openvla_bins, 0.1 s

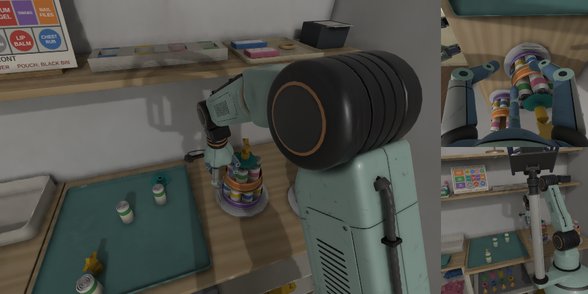R 0 99 690, 6 75 66, 23 -66 72, 58, tips 0 -37 147, 32 18 147, -32 18 146. Base. Camera 730, 0 -78 -63

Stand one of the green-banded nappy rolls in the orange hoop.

107 130 136 131 128 128 104 128 128 128 128 128 128 128 128 128 128 128 128
